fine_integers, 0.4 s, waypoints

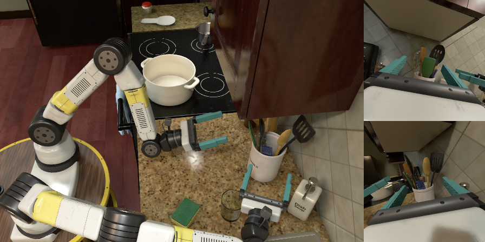R 844 -128 216, 39 92 8, 91 -40 7, 110. L 717 69 230, 95 1 32, 1 -100 0, 110. Camera 542 -727 1091, 3 69 -72, 100 -5 0
84449,-12763,21624,-14104,-10063,-16025,10996,71726,6947,23040,-18321,-27,-25388,10992

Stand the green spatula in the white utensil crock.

done
